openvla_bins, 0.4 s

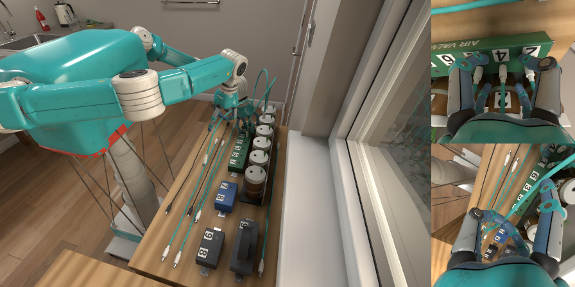R 26 -93 780, -10 64 77, 80 51 -32, 0, tips 0 -7 112, 76 0 122, 0 7 112, -75 0 122. L 160 -76 1018, 32 79 53, -34 -43 84, 69, tips 0 41 123, 39 0 123, 0 -42 123, -41 0 123. Base. Camera 672, -4 -75 -66

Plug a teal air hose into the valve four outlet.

128 128 128 128 128 128 0 128 128 128 128 128 128 128 128 128 128 128 128 128 128 128 128 128 128 138 128 123 128 122 128 128 128 134 127 134 128 127 128 128 128
